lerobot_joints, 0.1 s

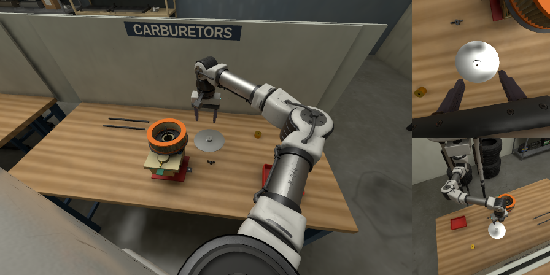R joints 13 95 -88 84 -85 92 -128, 750 282 155, 1 2 -100, -32 95 1, 65. Torso joints 648. Base. Head 26 47. Camera 242 35 639, 61 30 -73, 44 -90 0
{"j1.pos": 13.4, "j2.pos": 95.0, "j3.pos": -88.0, "j4.pos": 84.0, "j5.pos": -85.3, "j6.pos": 91.5, "j7.pos": -127.8, "grip.pos": 59, "t1.pos": 647.7, "forward.pos": 0.0, "left.pos": 0.0, "turn_left.pos": 0.0, "pan.pos": 25.8, "tilt.pos": 46.9}

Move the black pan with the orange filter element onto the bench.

{"j1.pos": 12.6, "j2.pos": 98.3, "j3.pos": -85.1, "j4.pos": 86.8, "j5.pos": -81.9, "j6.pos": 94.5, "j7.pos": -123.6, "grip.pos": 59, "t1.pos": 647.7, "forward.pos": 0.0, "left.pos": -0.1, "turn_left.pos": 0.0, "pan.pos": 25.9, "tilt.pos": 46.9}
